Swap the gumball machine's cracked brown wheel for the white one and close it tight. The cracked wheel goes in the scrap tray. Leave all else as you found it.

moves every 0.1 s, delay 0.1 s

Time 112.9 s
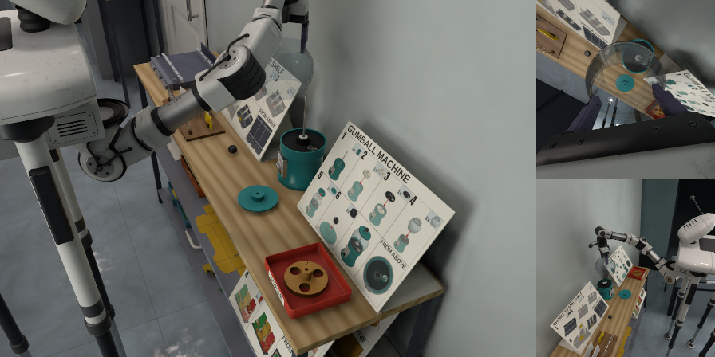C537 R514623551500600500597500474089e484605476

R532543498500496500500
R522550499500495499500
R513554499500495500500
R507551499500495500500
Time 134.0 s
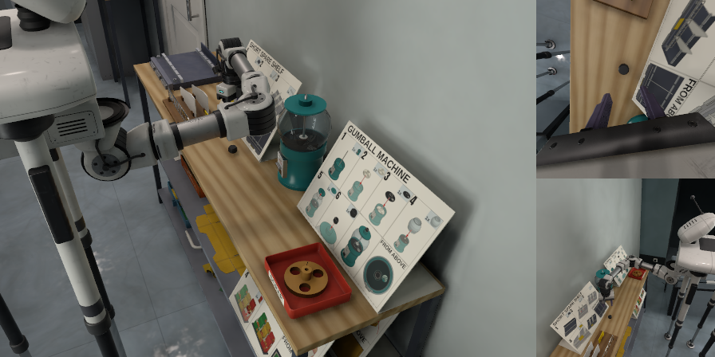C537 R469697584500600500552500585050e491642498

R494543503500484500500
R497535501500487501500
R499525500500492500500
R500518500501496500500
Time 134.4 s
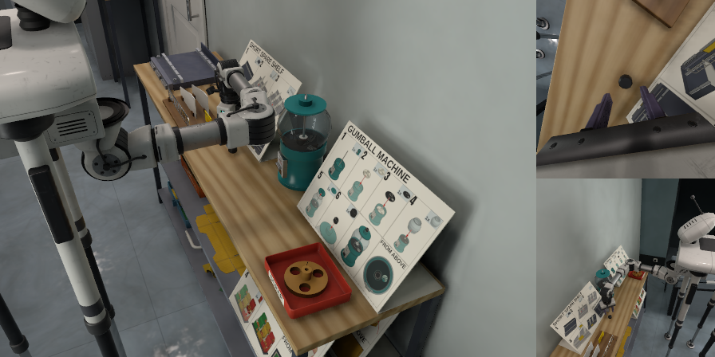C537 R467712585500600500536500593050e491650499

R500515500
R500515500500500500500
R500510500
hold
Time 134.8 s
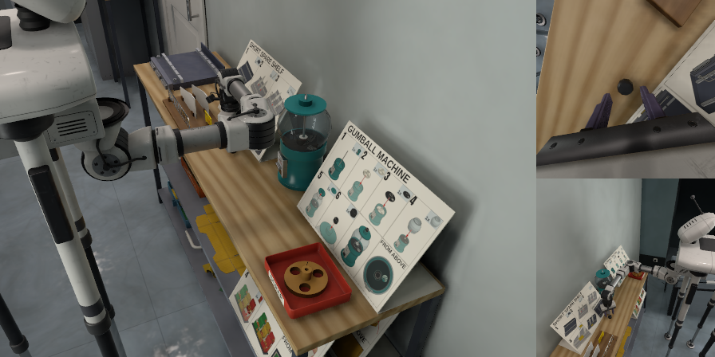C537 R467717585500600500535500594050e491652499

hold
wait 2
R500504500
R499509500
R499515500
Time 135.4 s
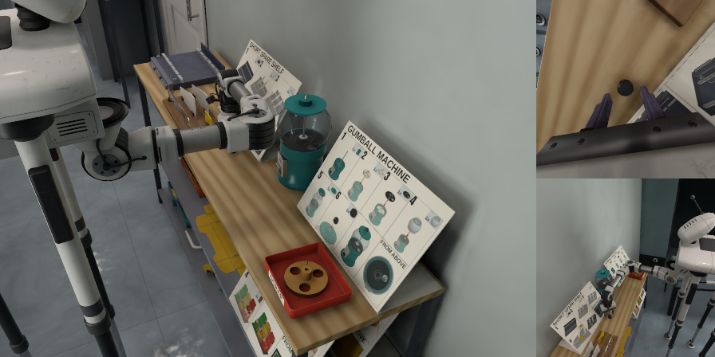C537 R467718585500600500535500594050e491653499

R499518500
R500517500
R500512500
R500506500
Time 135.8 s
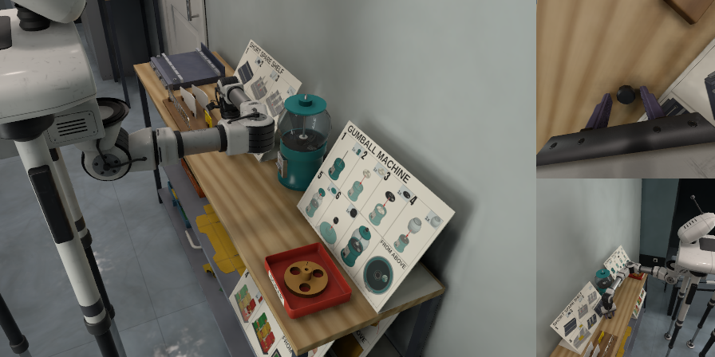C537 R467725585500600500535500594050e491656499

R500503500
hold
R500500500500500500460
R500500500500500500460
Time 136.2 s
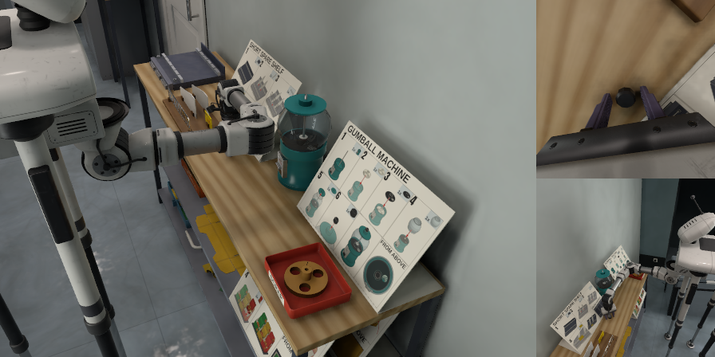C537 R467726585500600500535500594050e491657499

R500500500500500500460
R500500500
hold
R500500500500500500460
hold
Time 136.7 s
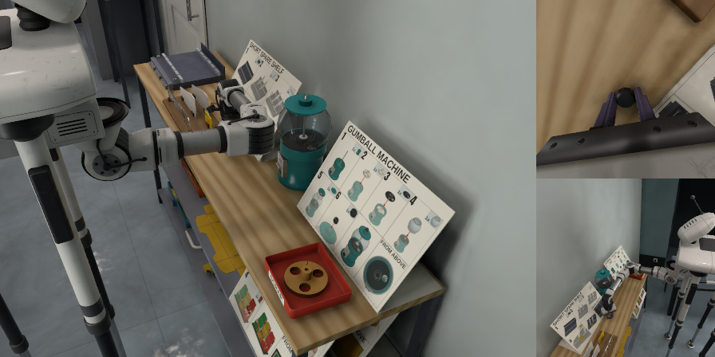C537 R467726585500600500535500594031e491657499

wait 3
R500494500
R500488500
R500483500500497500500
R501478500500494500500
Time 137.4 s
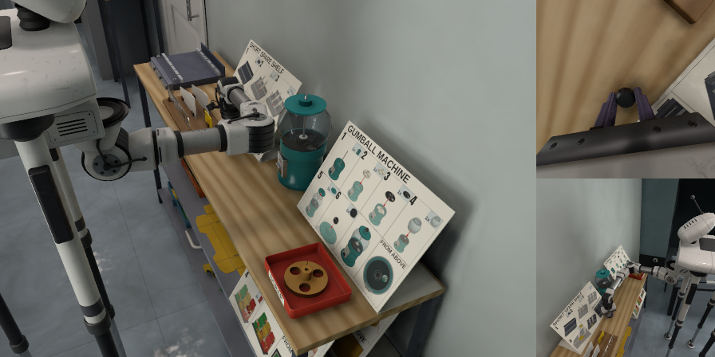C537 R467722585500600500533500594031e491654499

R502467499500489500500
R505455498500485500500
R509446495500482501500e502478493
R513444492499481501500
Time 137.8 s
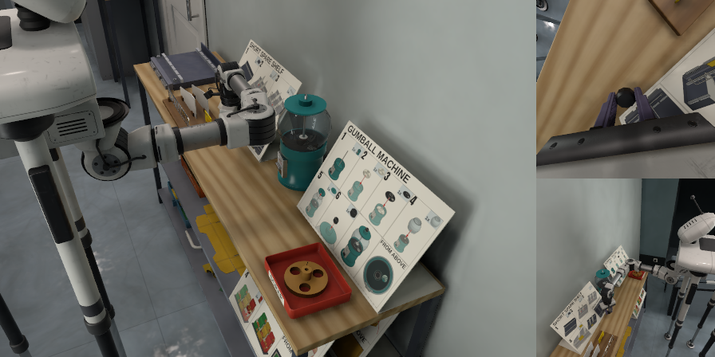C537 R469705584500600501514499599031e492646497

R518446489499480501500
R521447487499480500500
R527450484500480500500
R530453482500480500500
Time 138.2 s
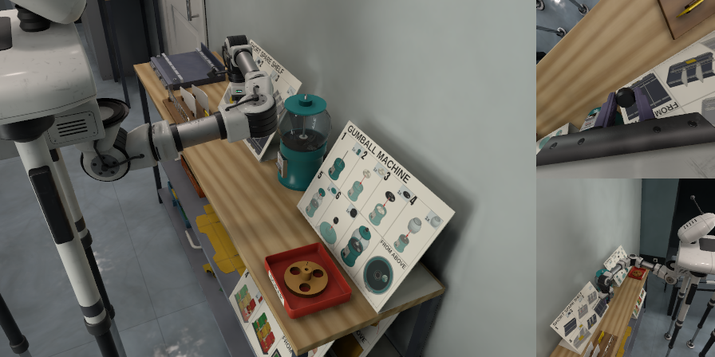C537 R479681578500600500482500598031e493637491

R535458479499480500500e500476478
R538461477499480500500e498471477
R540464475500480500500
R541466474500480500500
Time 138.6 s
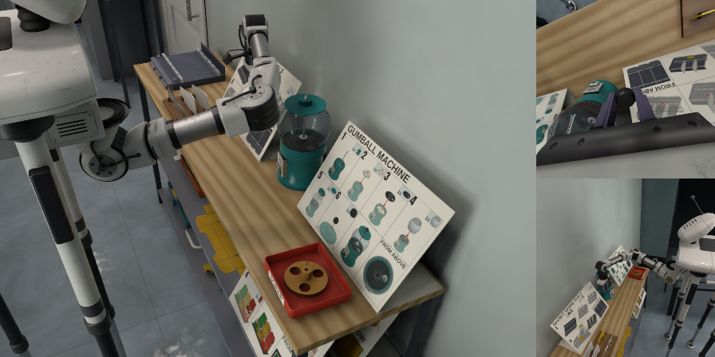C537 R495665569500600500455500589031e492627482

R542468474499480500500
R543469474499480500500
R543469474500480500500
R542469474500481500500
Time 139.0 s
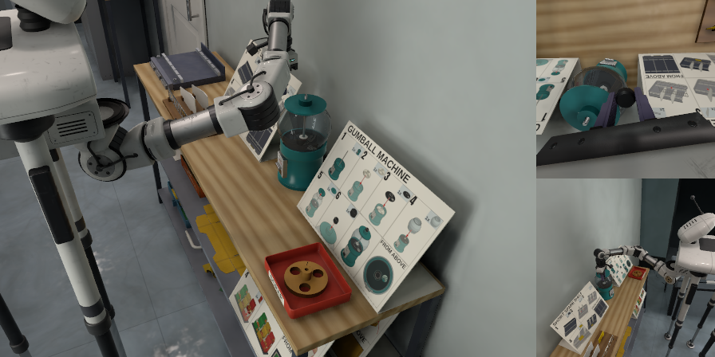C537 R512652558500600500432499573031e492623475

R538472476500482500500
R533478480499484500500
R523491486499488499500
R513504492500492499500
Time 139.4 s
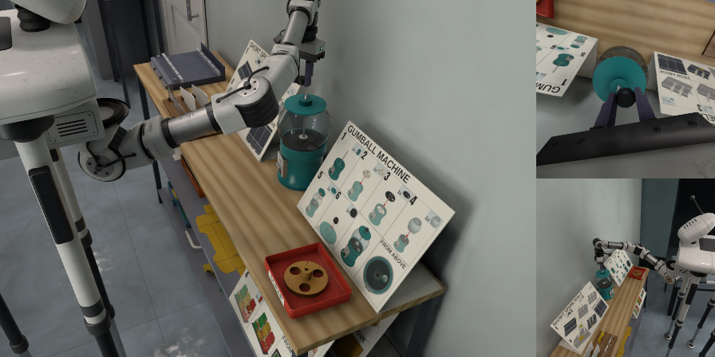C537 R524645551500600500418500558031e491620474

R506512496
R502512499500499500500
R500508500
hold
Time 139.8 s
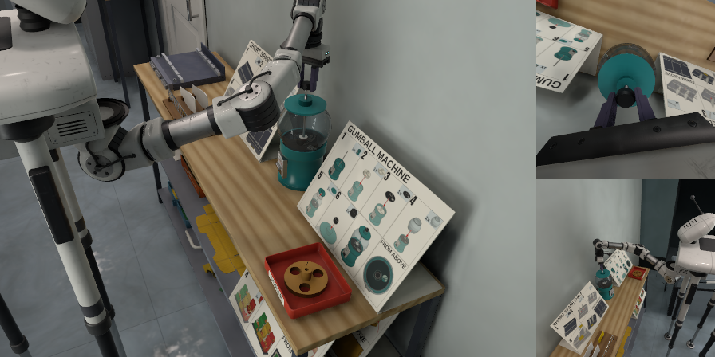C537 R525649550500600500417500556031e492622473

hold
hold
R500503500
R499506501
R500506500
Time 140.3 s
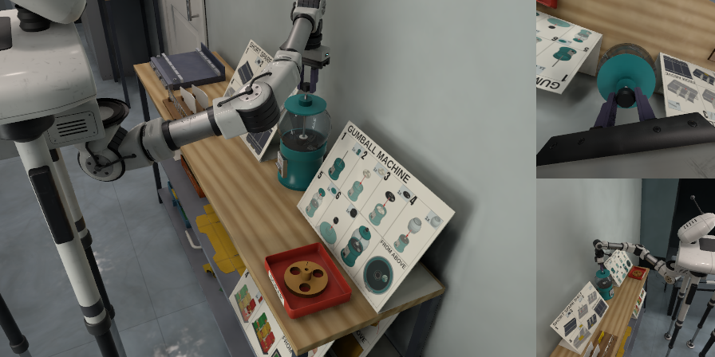C537 R525651550500600500417500556031e492623472

R500504500
R500503500
R499503500
R500504500
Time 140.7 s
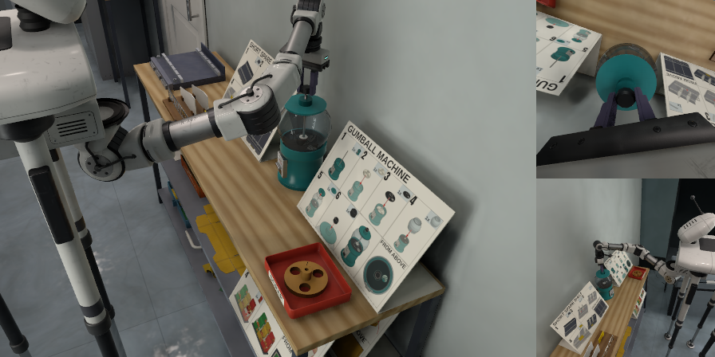C537 R525652550500600500417500556031e492624472

R500505500
hold
hold
R500500500
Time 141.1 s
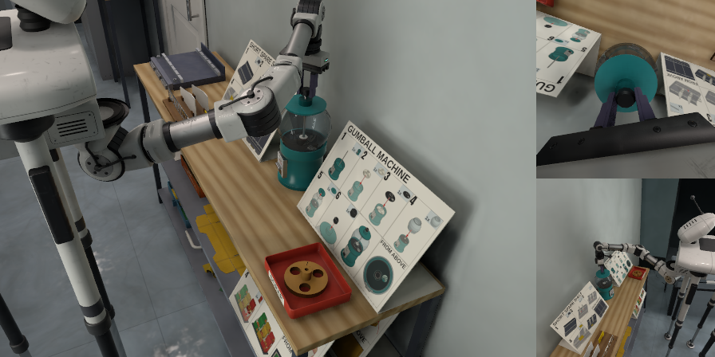C537 R525653550500600500417500556031e493624471

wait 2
R500502500
R500503500e499496498
R500504500e498493497
R499503500500503500500e498492498
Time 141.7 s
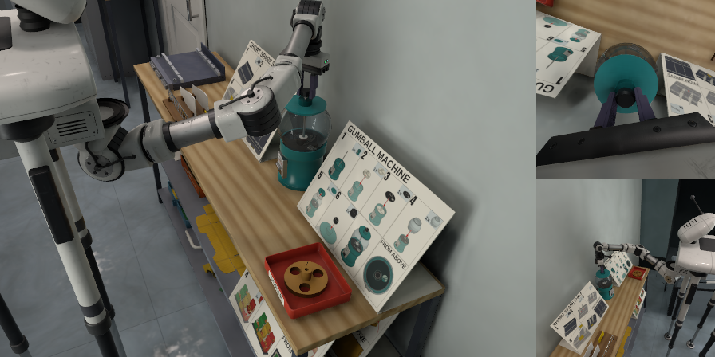C537 R525654550500600500417500556031e492623471

R499503500500522500500e498494498
R499501500500543500500
R499501500500555500500
R499501500500557499500
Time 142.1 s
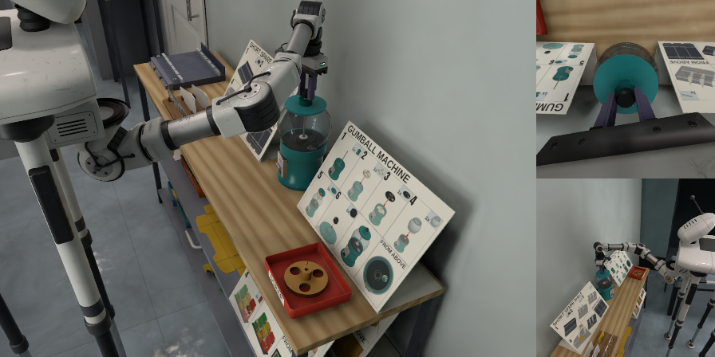C537 R525655550500600500454500589031e492620470

R500501500500557499500
R500501501500557499500
R500501501500558499500
R500501501500557499500e499497501
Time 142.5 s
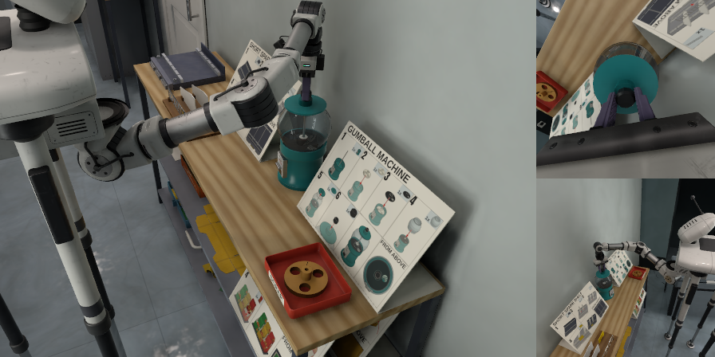C537 R525655550500600500532500595031e490617470

R500501501500557499500
R500501501501557499500
R501501501501557499500
R501501501500557499500
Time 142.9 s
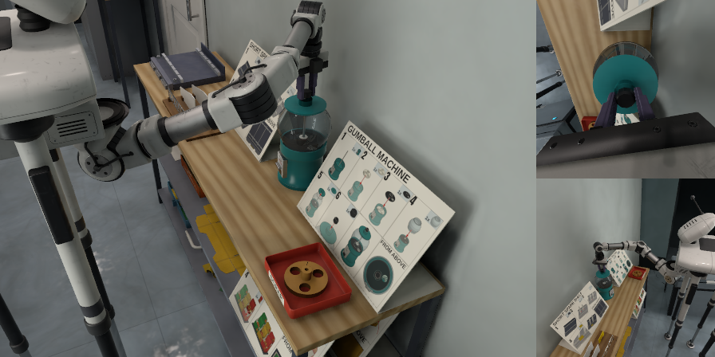C537 R525655550499600500594501533031e490615470

R501501501500557499500
R501501501500553499510
R501501501500534499509
R502501501500514499500
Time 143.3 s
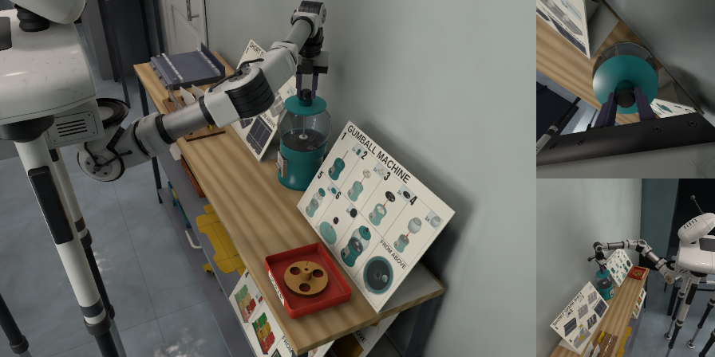C537 R525655550499600500597501476031e488612470

hold
R501500500500497499500
R500499499500478499500
R500499499500457500500
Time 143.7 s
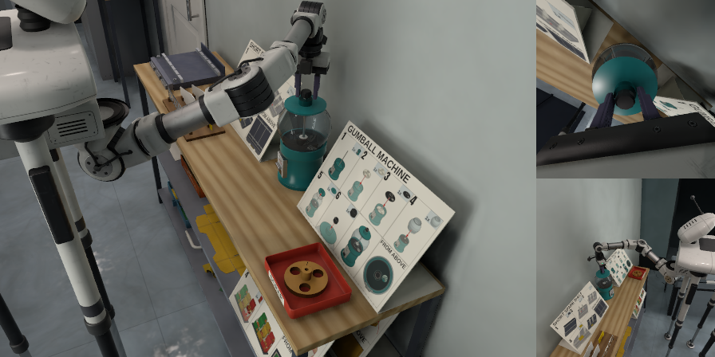C537 R525655551500600500600500493040e488613470

R500500500500445501500
R500500500500443501500
R499500500500443500500
R499499500500443500500
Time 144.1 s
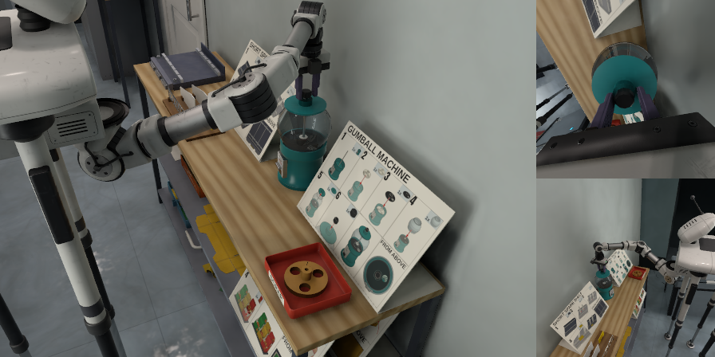C537 R525655551500600500581500559040e490617470

R500500500499443501500
R500500500499443501500
R500500500500443500500
R499499500500443500500
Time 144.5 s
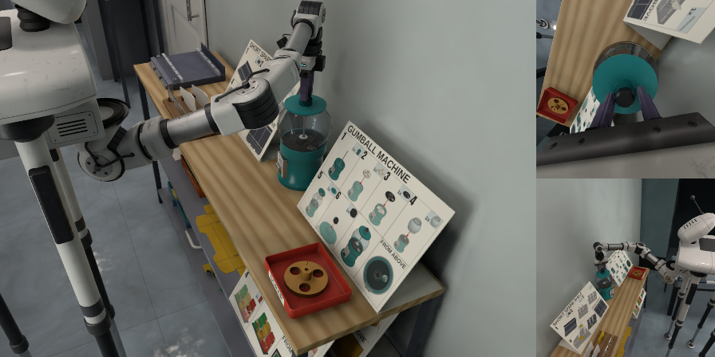C537 R525655551500600500513500599040e491620470

R500499500499444501500
R500500500499444501500
R500501500500443501500
R499500500500446500500
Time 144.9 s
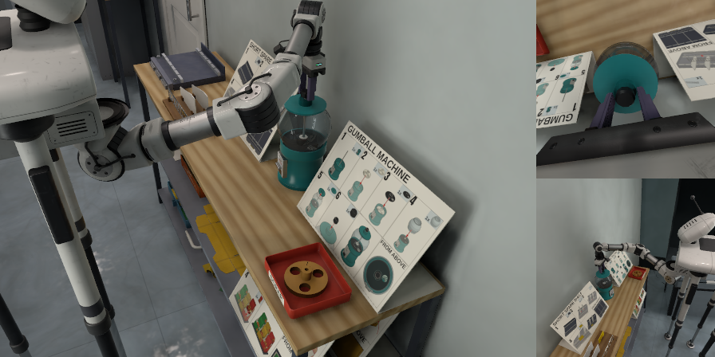C537 R525655550500600500438500579040e492623471

R499499500500465500500
hold
hold
R500500500500500500460
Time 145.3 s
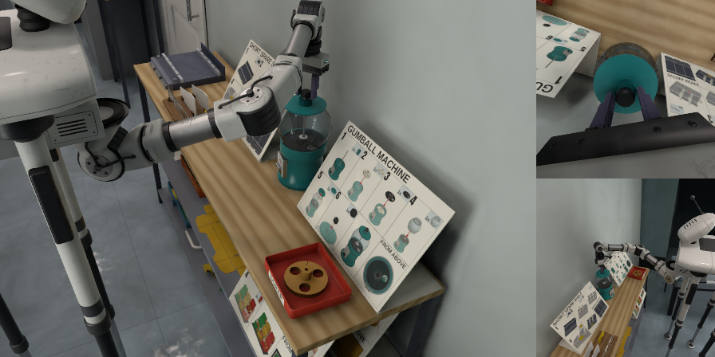C537 R525655550500600500417500556040e493624471

hold
hold
hold
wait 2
R500500500500504500500
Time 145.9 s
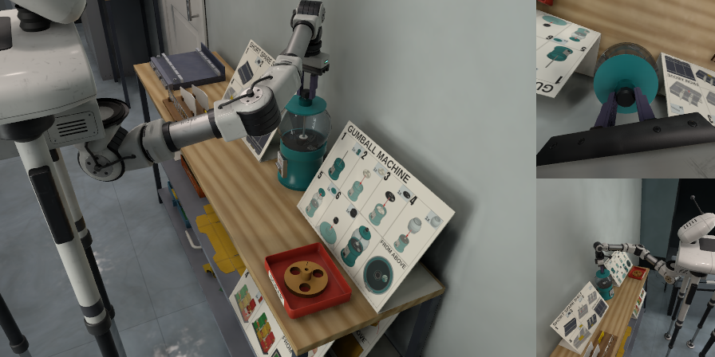C537 R525654550500600500417500556030e493624471

R500500500500523500500
R500500500500543500500
R500500500500554500500
R500500500500556499500
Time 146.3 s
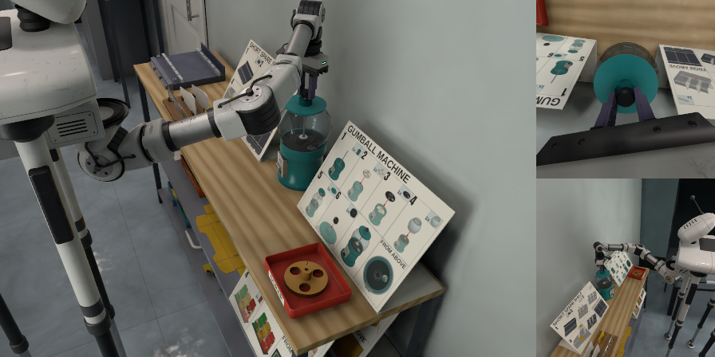C537 R525655550500600500445500584030e492622471

R500500500500557499500
R500500500500557499500
R500500500500557499500
R500500500500557499500e495488497
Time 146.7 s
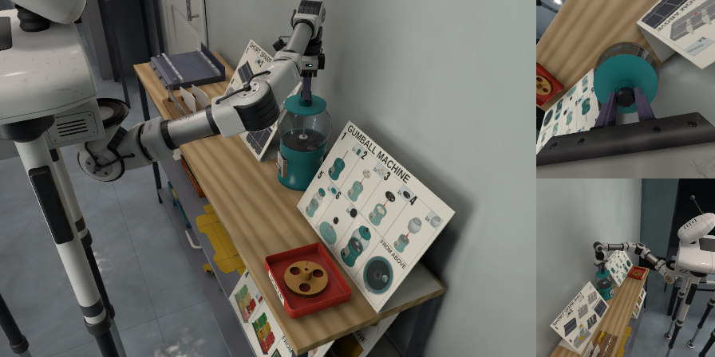C537 R525655550500600500532500595030e491619470

R501500500500557499500
R501500500500557499500
R501500500500557499500
R501500500500557499500
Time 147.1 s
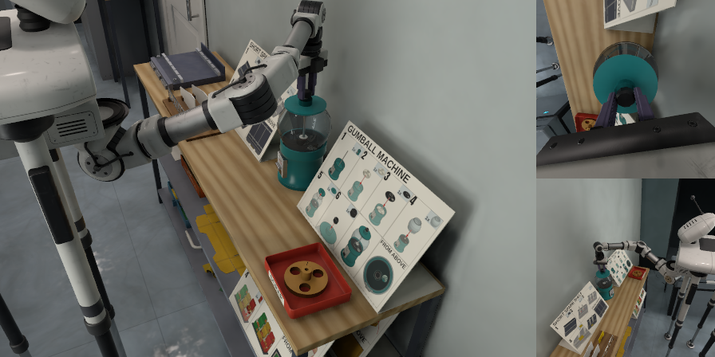C537 R525655550499600500586501552030e489615470

R501500500500557499500
R501500500500553499510
R501500500500535499500
hold
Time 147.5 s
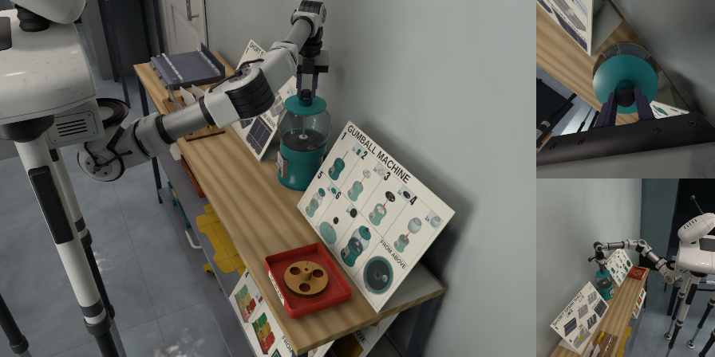C537 R525655550499600500598501479030e488612470

hold
hold
R500500500500500499500
R500500500500496499500
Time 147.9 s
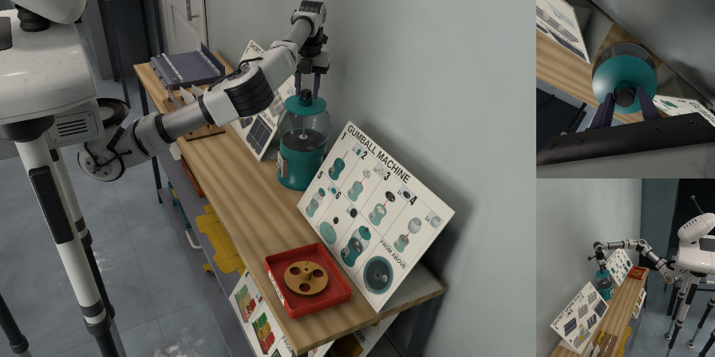C537 R525655550499600500596501473040e488612470

R500500500500478500500
R499500500499457501500
R499500500499446501500
R500500500500443500500
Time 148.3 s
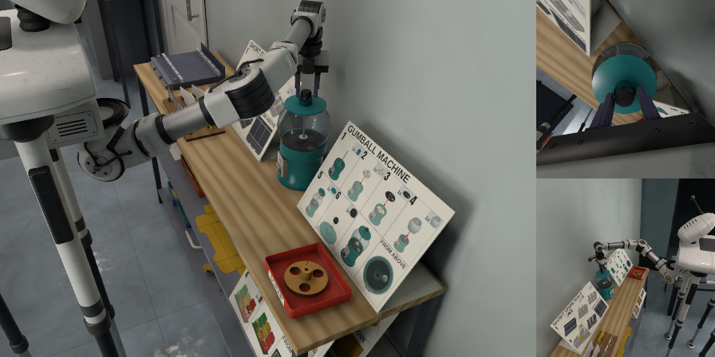C537 R525655550500600500599500513040e489614470

R500500500500443500500
R500500500500443501500
R500501501499443501500
R500501501500443501500
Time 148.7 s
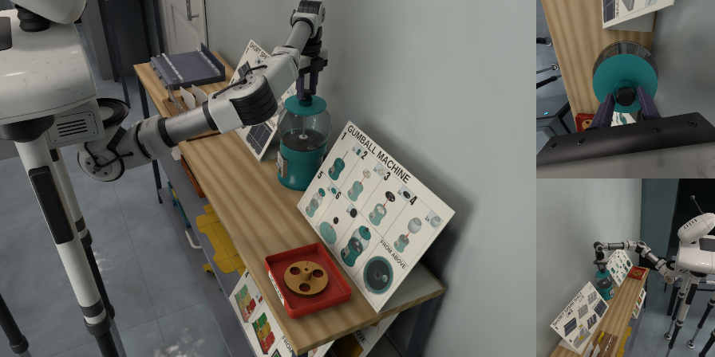C537 R525655550500600500560500580040e491618470

R500500500500443500500
R500500500500443500500
R500500500499444500500
R499500500499444501500
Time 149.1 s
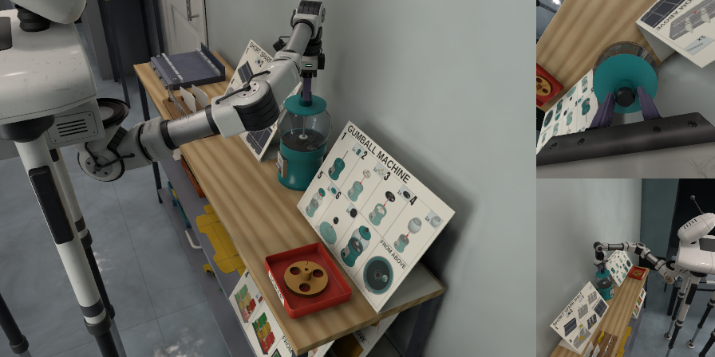C537 R525655550500600500483500599040e492621471

R500500500500443501500
R500500500500446501500
R500500500500465500500
hold
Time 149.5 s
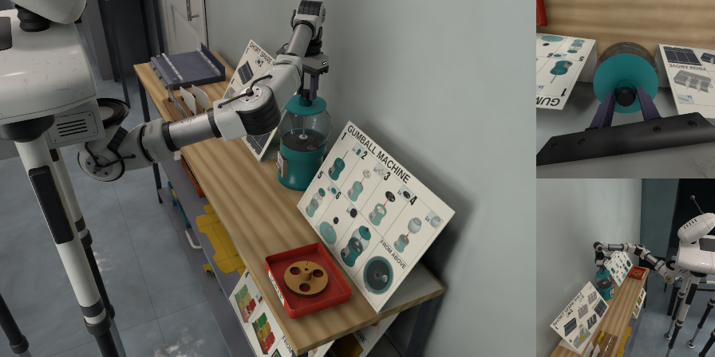C537 R525655550500600500420500560040e493624471

hold
R500500500500500500460
hold
hold
hold
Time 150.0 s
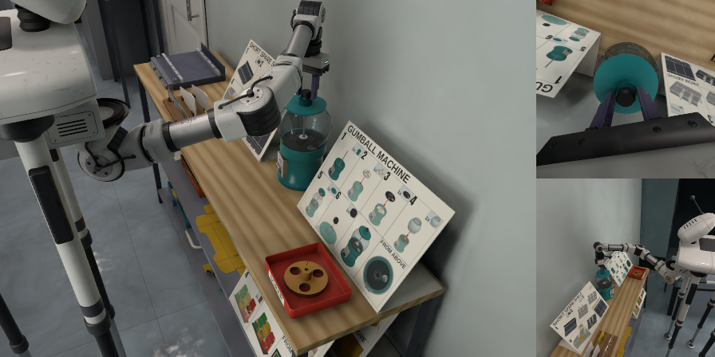C537 R525655550500600500417500556038e493624471

hold
hold
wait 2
R500500500500523500500
R500500500500545500500
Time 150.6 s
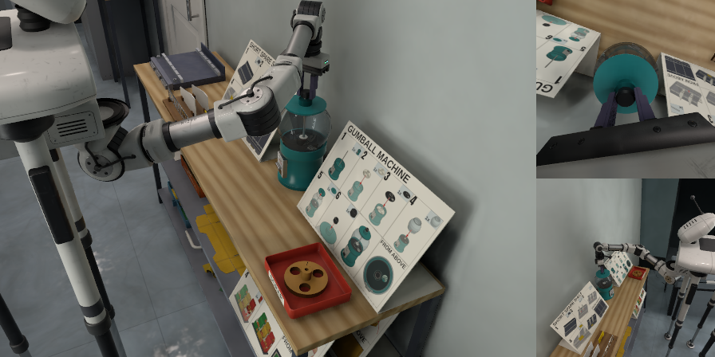C537 R525655550500600500423500564031e492624471

R500500500500556499500
R500500500500556499500
R500500500500557499500
R500500500500557499500
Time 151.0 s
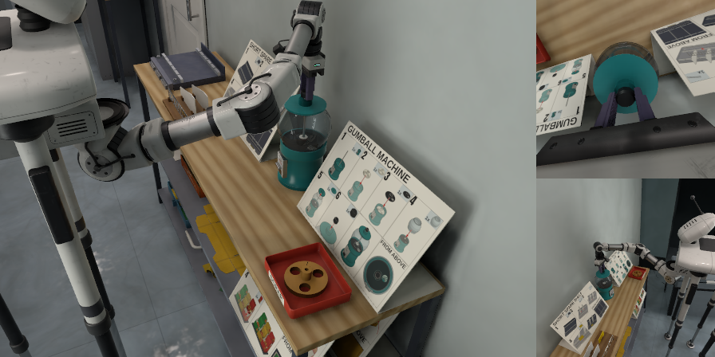C537 R525655550500600500482500598031e492621471

R500500500500557499500
R500500500500557499500
R500500500500557499500
R500500500500557499500e495488499
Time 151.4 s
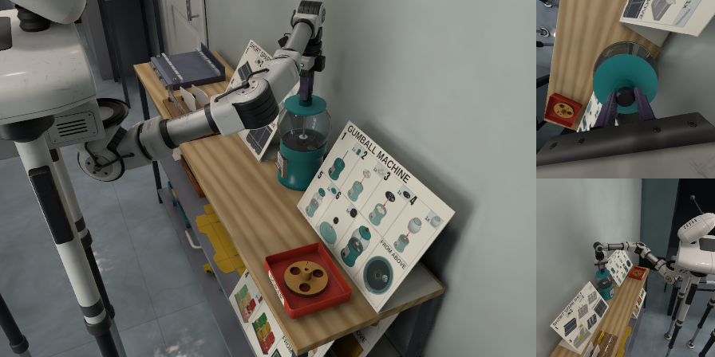C537 R525655550500600500559500581031e491618470

R500500500500557499500
R500500500500557499500
R501500500500557499500
R501500500500553498510
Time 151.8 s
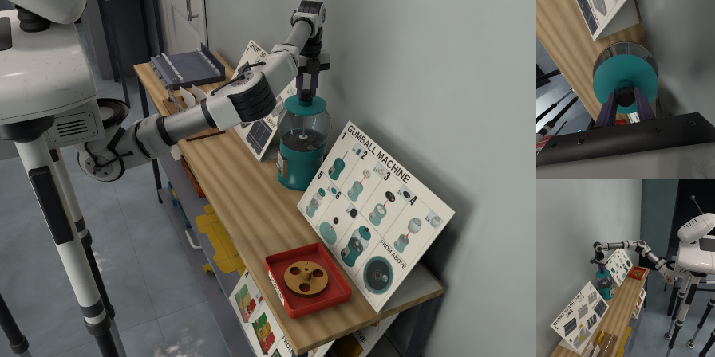C537 R525655550499600500599501514031e489614470

R501500500500535498500
hold
hold
R500500500500496500500
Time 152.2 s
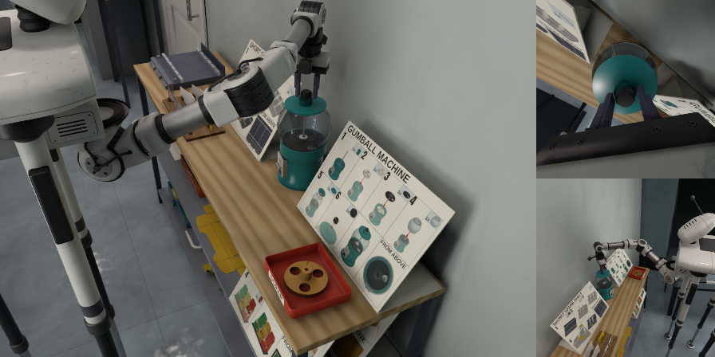C537 R525655550500600500596500473041e488612470

R500500500500478500500
R500500501500457500500
R500500500500445500500
R499500500499443501500
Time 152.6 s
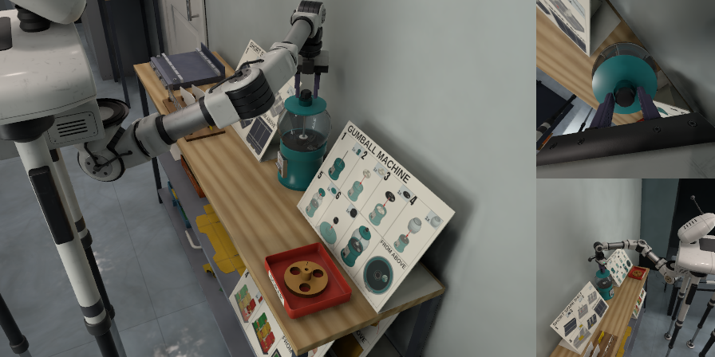C537 R525655550500600500599500513041e489615470

R500500500499443501500
R500500501500443501500
R500501500500443500500
R500500500500443500500
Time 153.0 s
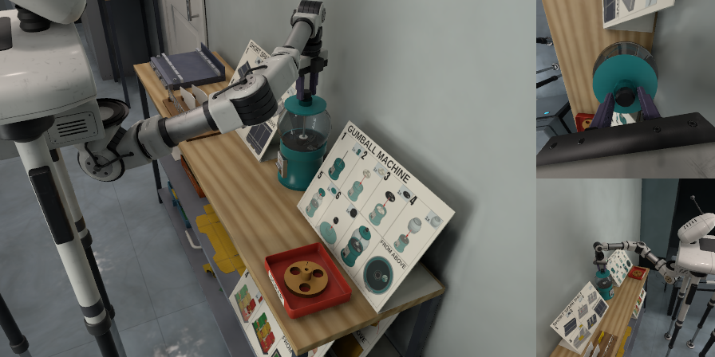C537 R525655551500600500560500580041e491619470

R500500500500444501500
R500500500499444501500
R500500500499443500500
R499500500500443500500
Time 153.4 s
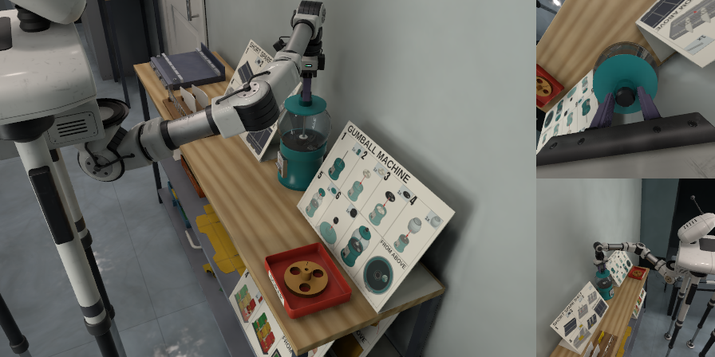C537 R525655550500600500484500599041e492622471

R499501500500443501500
R500500500499447501500
R500500501499465501500
R500500501500486500500
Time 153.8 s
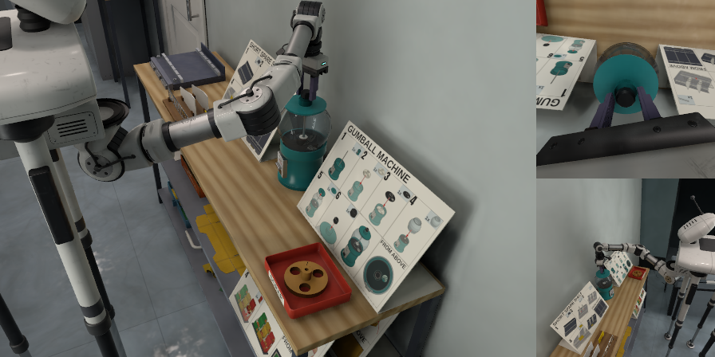C537 R525655550500600500418500558041e493624471

hold
R500500499500500500460
hold
hold
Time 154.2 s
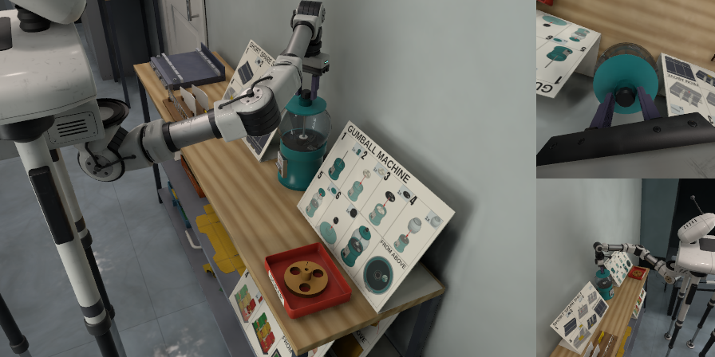C537 R525655550500600500417500556041e493624471

hold
hold
hold
R500500501500504500500
